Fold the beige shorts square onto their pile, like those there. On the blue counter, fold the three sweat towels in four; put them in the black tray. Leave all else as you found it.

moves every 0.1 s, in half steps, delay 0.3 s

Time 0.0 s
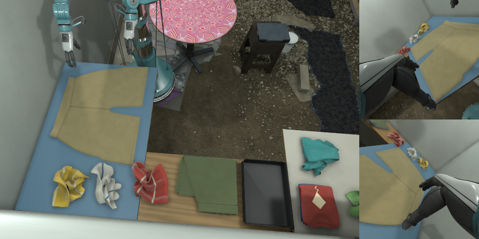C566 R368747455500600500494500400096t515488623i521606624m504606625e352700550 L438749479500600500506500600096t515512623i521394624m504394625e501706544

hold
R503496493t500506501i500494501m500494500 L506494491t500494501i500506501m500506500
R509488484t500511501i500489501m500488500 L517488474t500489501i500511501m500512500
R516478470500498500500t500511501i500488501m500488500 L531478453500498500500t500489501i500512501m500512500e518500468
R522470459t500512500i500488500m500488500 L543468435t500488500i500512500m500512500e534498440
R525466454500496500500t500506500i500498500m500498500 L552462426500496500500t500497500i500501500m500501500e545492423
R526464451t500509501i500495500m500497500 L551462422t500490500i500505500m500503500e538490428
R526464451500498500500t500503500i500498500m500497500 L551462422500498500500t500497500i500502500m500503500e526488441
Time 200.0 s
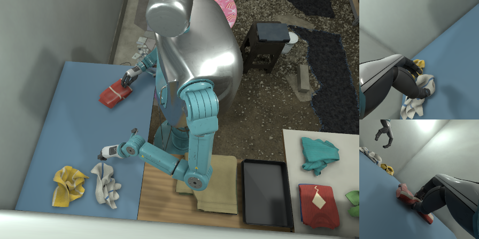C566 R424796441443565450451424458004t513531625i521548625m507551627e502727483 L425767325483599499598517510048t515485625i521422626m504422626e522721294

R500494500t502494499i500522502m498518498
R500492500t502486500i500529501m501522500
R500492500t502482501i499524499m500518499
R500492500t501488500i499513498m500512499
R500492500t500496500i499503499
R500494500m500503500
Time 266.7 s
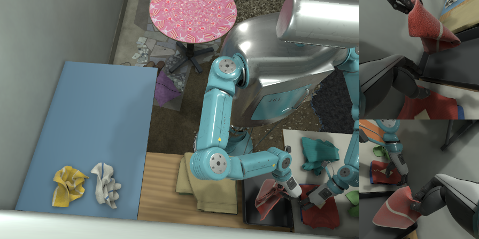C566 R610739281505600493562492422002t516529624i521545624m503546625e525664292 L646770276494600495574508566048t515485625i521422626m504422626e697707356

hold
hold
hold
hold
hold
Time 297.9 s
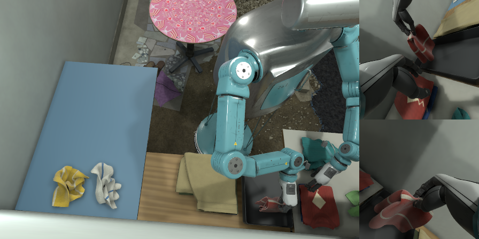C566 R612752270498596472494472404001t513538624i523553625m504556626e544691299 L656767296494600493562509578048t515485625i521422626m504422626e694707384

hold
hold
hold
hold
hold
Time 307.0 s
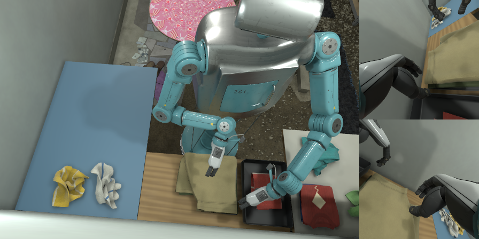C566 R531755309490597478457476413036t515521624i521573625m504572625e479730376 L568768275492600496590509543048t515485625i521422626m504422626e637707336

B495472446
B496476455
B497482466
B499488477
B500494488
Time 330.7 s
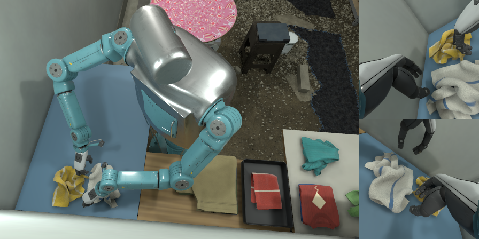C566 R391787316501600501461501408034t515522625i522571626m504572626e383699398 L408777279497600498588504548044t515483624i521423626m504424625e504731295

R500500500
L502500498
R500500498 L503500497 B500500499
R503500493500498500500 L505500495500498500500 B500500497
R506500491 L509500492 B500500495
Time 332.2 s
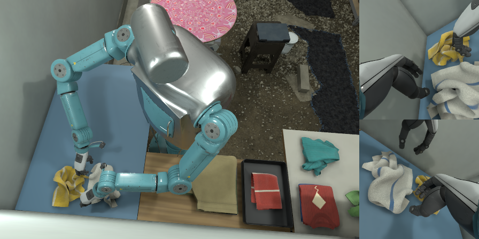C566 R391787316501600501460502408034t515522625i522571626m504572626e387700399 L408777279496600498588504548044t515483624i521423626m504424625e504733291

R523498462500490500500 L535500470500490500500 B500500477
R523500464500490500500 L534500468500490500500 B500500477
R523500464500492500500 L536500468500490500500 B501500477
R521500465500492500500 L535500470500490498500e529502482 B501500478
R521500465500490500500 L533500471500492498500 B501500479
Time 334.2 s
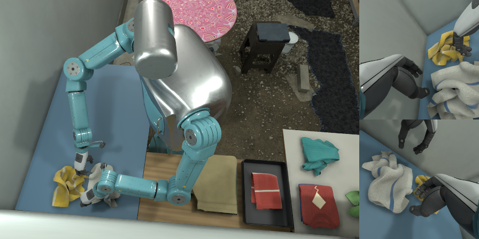C566 R391787316501600502460502408034t515522625i522571626m504572626e398701400 L408777279496600498588504548044t515483624i521423626m504424625e504737282

L489510498500502500500
R500504502500498500500 L481516496502506498500
R500506502 L476518495502506498500
R500508502500498500500 L474520495500506498500
R502508500 L475522497500508498500
R502508502500498500500 L474522495502508498500
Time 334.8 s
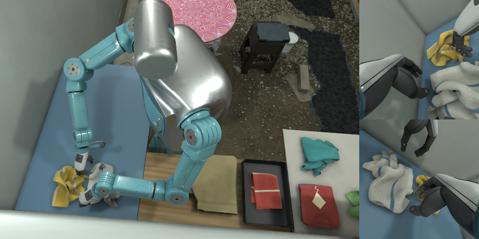C566 R391788317501600502461502408034t515522625i522571626m504572626e399701400 L404780278497600499589503546044t515483624i521423626m504424625e500736282

R500508502 L476522495502508498500
R500508502500498500500 L474522495502508500500
R500510500500496500500 L477522497502508498500
R502512500 L478524494502510498500
R502512500500496500500 L481526496502512498500
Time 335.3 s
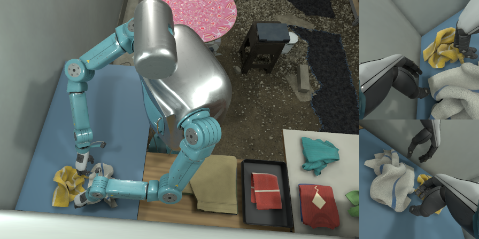C566 R391790317501600501462502407034t515522625i522571626m504572626e399702400 L398786277499600500592501539044t515483624i521423626m504424625e494734284

R502516502 L489530496502510498500
R504520499 L495532495
R508524498 L499534496
R509524496 L502532500
R511518496 L502522500
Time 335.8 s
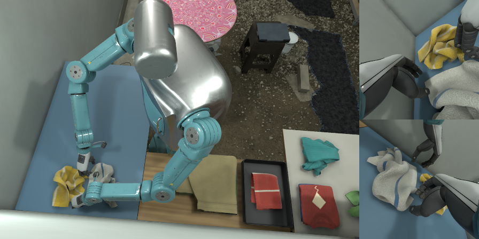C566 R392794317501600502465502406034t515522625i522571626m504572626e401704399 L394793276502600501595498532044t515483624i521423626m504424625e488731285

R513510495 L500514500
hold
hold
R500500500
hold
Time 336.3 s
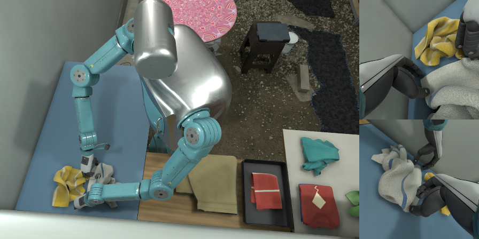C566 R395798316501600502465502406034t515522625i522571626m504572626e403708397 L394798276502600501595498532044t515483624i521423626m504424625e487732286

hold
R500502500 L500502500
R500504500 L500504500
R500506500 L500506500
R500508500 L500506500
R500508500 L500506500
R500510502 L500508500
hold
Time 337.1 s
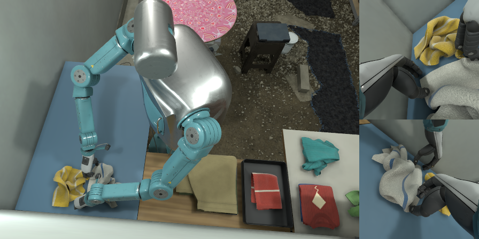C566 R395799316501600501465502406034t515522625i522571626m504572626e403708397 L394799276501600501595498532044t515483624i521423626m504424625e487732287

R500508502t500501500
hold
hold
R500506502t501501500
hold
Lt501499500
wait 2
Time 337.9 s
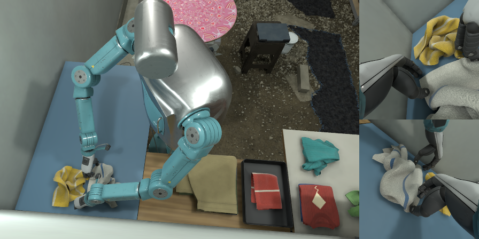C566 R395799316501600502465502406034t514522624i522571626m504572626e404708397 L394799276502600501595498532044t515483624i521423626m504424625e486732287

Rt501505500i500493500m500494500 Lt501495500i500506500m500505500
hold
R498508500i500493500m500494500 Li500506500m500505500
R498508500t501505500i500493500m500494500 Lt500495500i500506500m500505500
Rt500505500i500493500m500494500 Li500506500m500505500
Rt501500500i500493500m500494500 Lt500495500i500507500m500505500
Ri500492499m500494499 L502508498t501495500i500507500m500505500
R498506500i500492499m500494499 Lt501494500i500507500m500505500
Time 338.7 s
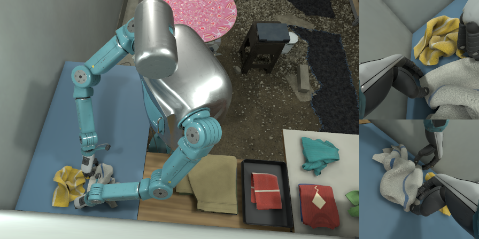C566 R395799316501600502465502406023t515525625i522562626m504564626e404708397 L394799276502600501595498532034t515480624i521432626m504431625e486732287

Ri500493499m500494500 Lt501494500i500507500m500505500
Ri499495499 Lt500493500i500507500m500506500
R500508500i499495499m500495500 Lt500493500i500507500m500506500
Rm500495500 L502506498t500493499i500507499m500506499
R500508502m500495500 Lt500492499i500508498m500506499
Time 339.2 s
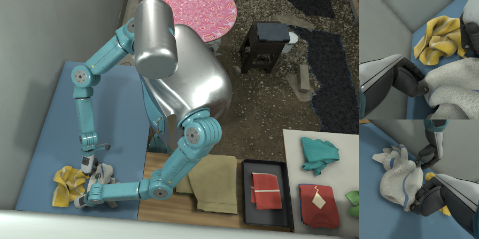C566 R395799316501600502465502406013t515525624i522551625m504555625e404708397 L394799276502600501595498532022t515477625i521442626m504439626e486732287

Rt500504500i500501500m500499500 Lt500493500m500505500
Rt501516497i499494498m500497498 Li500504499m500504500
Rt502527492i499487494m501494496 L502508500t501499500m500505500
Rt504532488i498481491m501491495 Lm500505500
R498508500t504531488i499481490m501491495 Lm500505500
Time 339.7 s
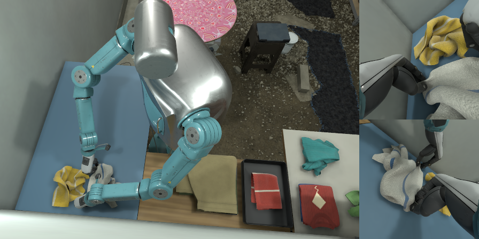C566 R395799316501600502465502406006t515528624i521548625m504549625e404708397 L394799276502600501595498532005t514469625i521451625m504447625e486732287

Lt501485496i499506497m500502498
Rm501490495 L502508500t503473491i498513494m500505496
Lt504465486i497519490m501507494
Rt504531488m501489495
hold
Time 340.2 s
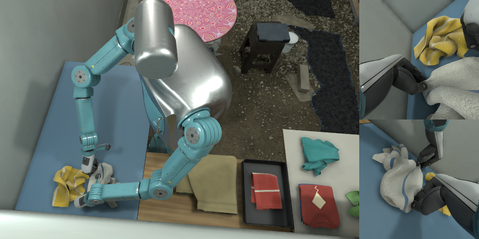C566 R395799316501600502465502406002t515531624i521547624m504548625e404708397 L394799276501600501595498532002t515468625i521451625m504450625e486732287

Rt504532487m503489494 Li497520490m500509495
hold
hold
hold
Lt504468486
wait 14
R498504502 L502504500
R498498502 L502498500
R499490504 L500490502
R499482504 L500484502
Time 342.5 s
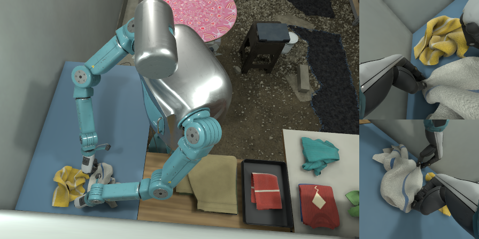C566 R395799316501600502465502406001t515531624i521547624m502547625e404708397 L394799276501600501595498532001t515466624i521451625m506450625e486732287

R499478504 L501478504
R499478504 L502478502
R498482502 L500482502
R500486502 L500488500
L500494500
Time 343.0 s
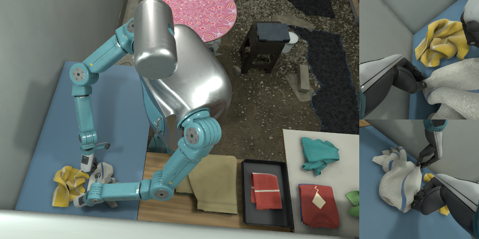C566 R395795317501600502465502406001t515531624i521547624m502547625e401706400 L394795277501600501595498532001t515466624i521451625m506450625e488732286

hold
L500500500
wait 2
R499488506498504502500 L500486502
R499472515497508503500 L503470503498502502500
R499454523495512503500 L506454507497502507500
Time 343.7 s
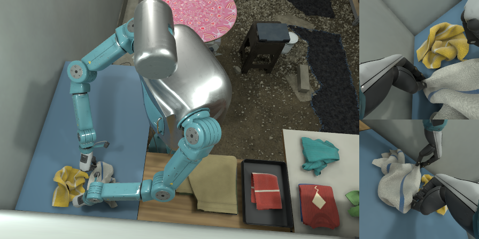C566 R395793317501600502465502406001t515531624i521547624m502547625e400705400 L394793277502600501595498532001t515466624i521451625m506450625e489732285

R497442525493514504500 L508444510497500507500
R497434525493514504500e477476548 L509436512497500507500
R496434528493512504500e481472543 L509434514497500507500m499510495
R496436528493512504500 L511436514498500509500
R493436526493514506500 L512436516498500509500
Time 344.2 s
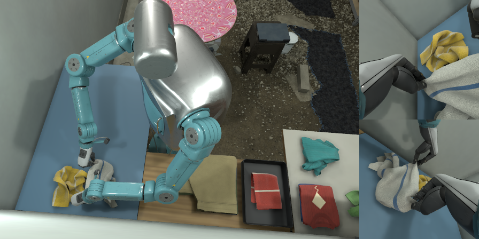C566 R394783322498600497456496410001t514531624i521547624m502547625e396702411 L396782278497600499595503531001t515466624i521451625m506450625e493733282

R493436526491514506500 L514436517496500509500t504468486i497521489
R491436526491514506500 L512436520496500511500
R487438527491514506500e491478537 L515436521496500511500
R487436525491514506500e491474535 L515438521496500511500t504468486
R487436523491514506500e495478532 L515436521496500511500
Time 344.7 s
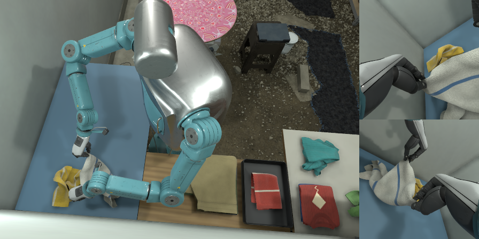C566 R392765328492599490446487417001t514531624i521547624m502547625e393697423 L398765282489599496594512531000t515466624i521450625m503451625e498733280

R487436523491514508500e496480529 L515436521498500511500
R486436521491514508500e496478528 L514434519498500511500
R488436519491512506500e497478523 L514436517496500511500
R487434517491510508500e496476521 L512434518496500511500
R489434517491510508500e497476517 L512434516496500509500
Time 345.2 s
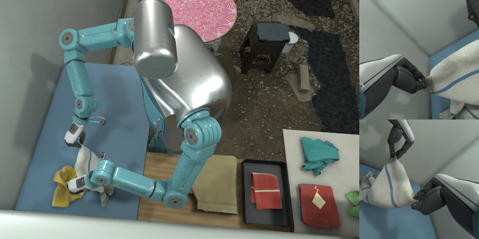C566 R389748335484597483437477426001t514531624i521547624m502547626e391691431 L402748288479597493593523530000t515465624i522450626m502451625e500733279

R489432515491508508500e497474517 L510432516496500509500
R488432513493508508500e497472517 L509432514496500511500e484486491
R490432512493506508500e499472513 L509432514496500511500
R492432512491506508500e499470515 L511432512496500509500
R492434510491506508500e500476510 L509432512498500509500
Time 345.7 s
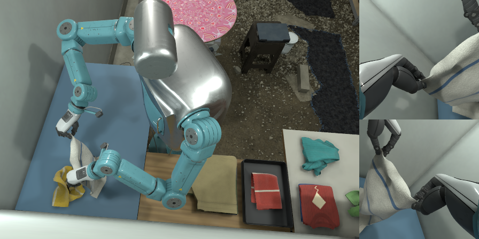C566 R385730339476594477433467434001t513531624i521547625m502548626e390684437 L405730292469595490590532530000t515465624i522450626m502451625e497731278

R491434508493508508500e499476504 L506434511498502511500
R493446506495506507500e498478502 L506446509498500509500
R497460503495504505500 L505460505497500507500
R498478502 L502478502
hold
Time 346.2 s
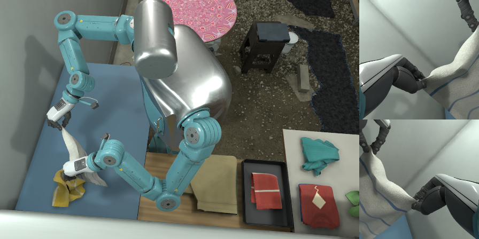C566 R383713341468591473432458440001t513531624i521547625m502548626e390678439 L407713295460591487587542528000t515465624i522450626m502451625e491727276

hold
hold
hold
hold
B499498500
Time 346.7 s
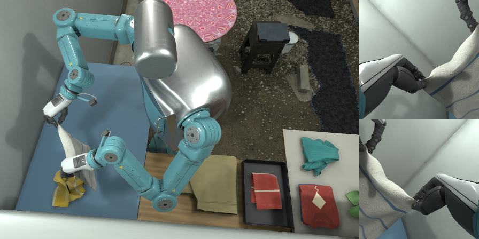C566 R382709342466590471432456442001t513531624i521547625m502548626e390677439 L407709295459590486586543528000t515465624i522450626m502451625e489726276

B495493499
B489486497
B483477495
L501498506 B478469493
B474463492
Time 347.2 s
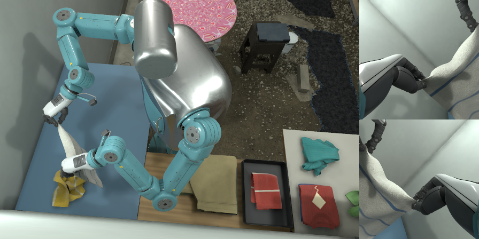C566 R383709344466590472432456442001t513531624i521547625m502548626e391677444 L407709297459590487586543528000t515465624i522450626m502451625e490726280

B469458491
B466453490
B463449489
B461447488
B461447488
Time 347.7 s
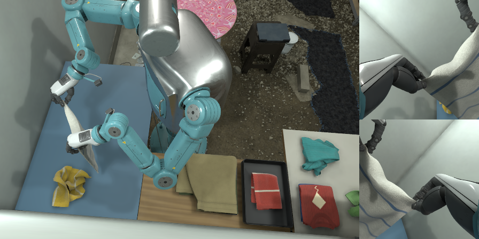C566 R385709371466590473430456444001t513531624i521547625m502548626e397677473 L408709324458590488587543525000t515465624i522450626m502451625e490726306

B461447488
B462448489
B464450489
B467454490
B470460491
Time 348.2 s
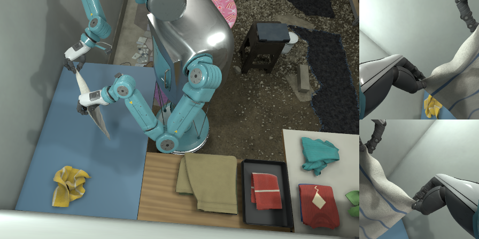C566 R390709413464590474427456447001t513531624i521547625m502548626e406677514 L411709365458590490588543521000t515465624i522450626m502451625e492726343

B475466492
B480472494
B485479496
B491487497
hold
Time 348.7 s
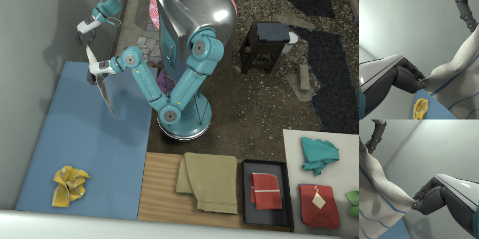C566 R396709445463590475426456450001t513531624i521547625m502548626e415677543 L415709397457590491588544518000t515465624i522450626m502451625e494726370

hold
hold
hold
hold
hold
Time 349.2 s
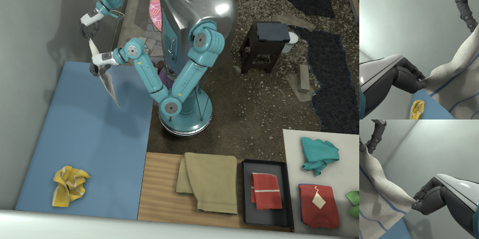C566 R396709451463590476425456450001t513531624i521547625m502548626e416677547 L415709402457590491588543518000t515465624i522450626m502451625e495726374

R500500498
hold
hold
hold
hold
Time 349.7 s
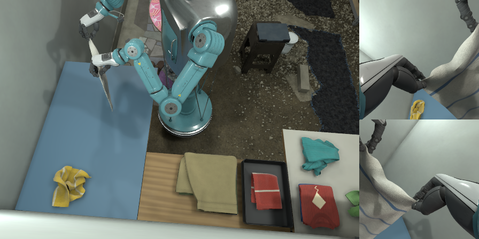C566 R397709451463590476425456450001t513531624i521547625m502548626e416677547 L415709402457590491588543518000t515465624i522450626m502451625e495726374

hold
hold
hold
hold
hold
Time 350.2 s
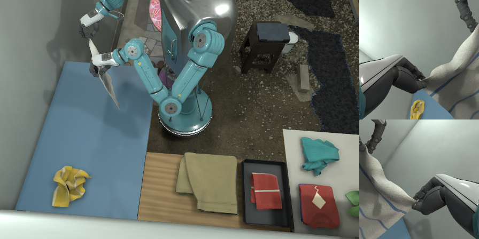C566 R397709451463590476425456450001t513531624i521547625m502548626e416677547 L415709403457590491588543517000t515465624i522450626m502451625e495726374

hold
hold
hold
hold
hold
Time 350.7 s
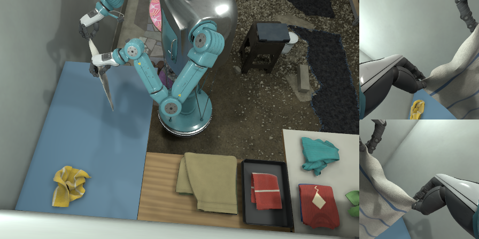C566 R397709451463590476425456450001t513531624i521547625m502548626e416677547 L415709403457590491588543517000t515465624i522450626m502451625e495726374

hold
hold
hold
hold
hold
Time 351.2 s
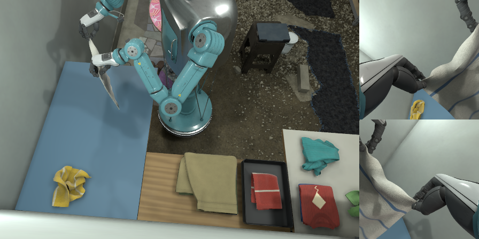C566 R397709451463590476425456450001t513531624i521547625m502548626e416677547 L415709403457590491588543517000t515465624i522450626m502451625e495726374

hold
hold
hold
hold
hold
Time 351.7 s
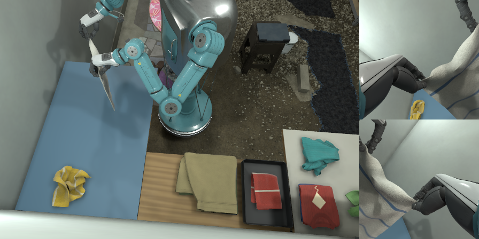C566 R397709451463590476425456450001t513531624i521547625m502548626e416677547 L415709403457590491588543517000t515465624i522450626m502451625e495726374

hold
hold
R490500492 L492500491
R477500480498498502500 L484500481500498502500
R463500469498496502500 L473500471498496502500
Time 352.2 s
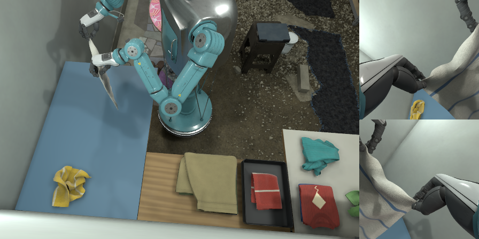C566 R397709451463590476425456450001t513531624i521547625m502548626e416677547 L415709403457590491588543517000t515465624i522450626m502451625e495726374

R453500461497496503500 L466500464499496504500
R448500458497494503500 L461500461499494504500
R448502456497494503500e493500469 L463500459499494504500
R448500456497496503500e493498467 L463500459497496505500
R448500458497496505500e493498469 L463502459499496504500
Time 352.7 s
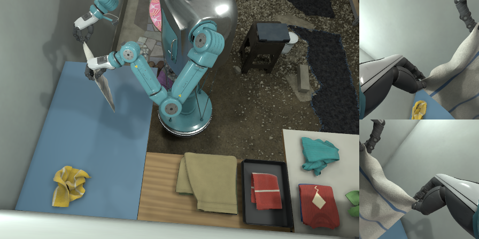C566 R388709444463589473427454449001t513531624i521547625m502548626e414678542 L409709396456589490587545520000t515465624i522450626m502451625e495725372

R448500458497494505500 L463502461499494506500
R448500458497494505500 L463500461499494506500
R448500458497494503500 L463500461497494505500
R448500456495494503500 L463500461497494505500
R448500456495494505500 L463502461497494507500
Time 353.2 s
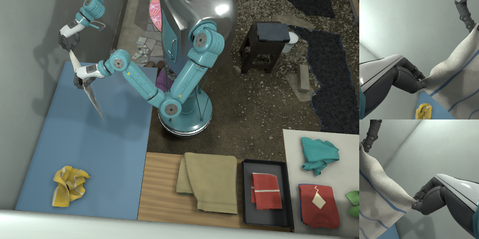C566 R373709432461587469432451446001t513531624i521547625m502548626e413678533 L398709384453587486584549524000t515465624i522450626m502451625e494723371

R448502458495494505500 L463500461499492506500
R448502458495492505500e501498455 L463500461499492506500
R448502460495490507500 L463502461498490509500
R456506466494488509500 L471510467496488511500
R468518474493488508500 L480516476496486511500
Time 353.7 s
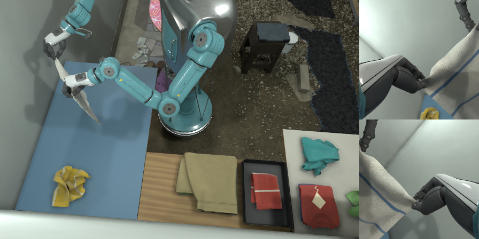C566 R360709421461585465436447444001t513532624i521547625m502548626e412679522 L389709375450585482580553528000t515465624i522449626m502451625e490721371

R492534493495492505500 L499534494
R517550511 L517550511
R529556520 L529558520
R531554522 L534556523e540534506
R534554525 L536554523e540530504
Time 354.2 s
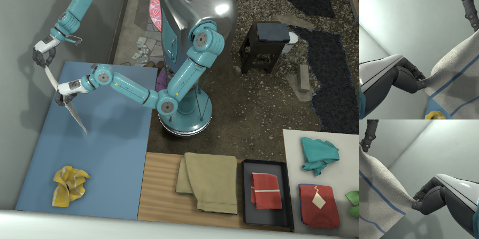C566 R353714415460581458444442441001t513532624i521547625m502548626e413685518 L384714369447581476574558533000t515465624i522449626m502451625e492725374

R536552525502500498500 L536552525
R538550527 L538550527502500498500
R538550527 L538550527
R540550526e513532532 L538550527
R538550527e515528530 L538548527500500498500
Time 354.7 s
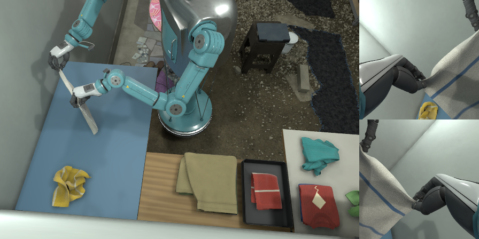C566 R362728421460581458444442441001t513532624i521547625m502548626e416697526 L393729375447581476574558533000t515465624i522449626m502451625e503733376

R538548527502500500500e516532529 L541548528
R539548529e518534529 L541550528
R541550528e521534530 L540550526
R540548526502500498500e522534528 L538548527
R540548526e524532528 L539548529502500498500
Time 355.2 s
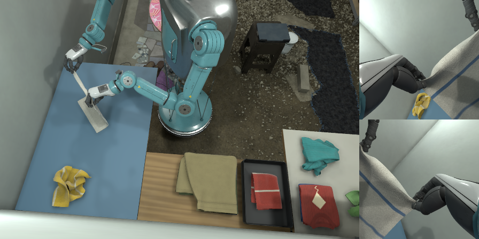C566 R372741428460582459444443441001t513532624i521547625m502548626e420706534 L404742383448582477575557534000t515465624i522449626m502451625e515740381

R539548529e524530528 L541548528
R539548529 L541546528
R541548528 L541548528
R543546528 L541548528
R541546528502500498500 L541548528500500498500e541506520
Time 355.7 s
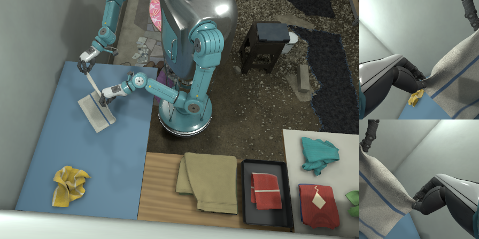C566 R384756436461583459443444440001t513532624i521547625m502548626e426714541 L416756390449583477575556534000t515465624i522449626m502451625e527744386

R541546528 L541546528e539504518
R541546528 L541546528502500498500e539504520
R543546530502500500500 L543546530e540502524
R543544530 L543544530502500498500e540500524
R543544530502500498500 L543544530e538500525
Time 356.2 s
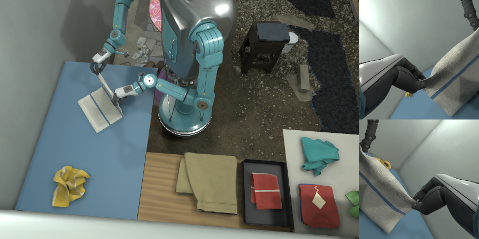C566 R395768444462583460442445440001t513532624i521547625m502548626e434721548 L426768398450583477576555534000t515465624i522449626m502451625e538746392

R543546530 L543544530e536500523
R543546530 L543544530500500498500
R543544530502500500500 L543544528502500498500
R541546528e526512515 L541546528
R541546528502500498500 L541548528
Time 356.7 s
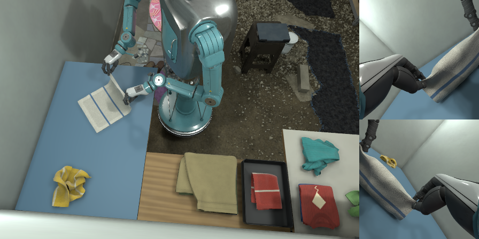C566 R405778451463584461442446439001t513532624i521547625m502548626e443727554 L437778405451584478577554534000t515465624i522449626m502451625e549746398

R541548528 L541548530
R538546527 L541546528
R531538522 L531538522
R522528516 L522528516
R512516508 L512514508
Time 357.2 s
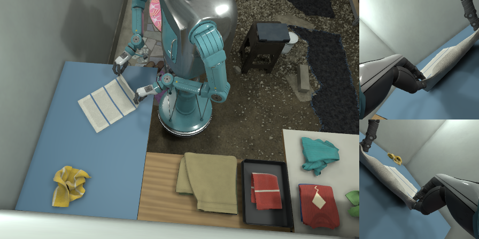C566 R417792459464585462441447439001t513532624i521547625m502548626e450730557 L449792413451585478577553535000t515465624i522449626m502451625e556744403

L504506501
hold
hold
hold
hold
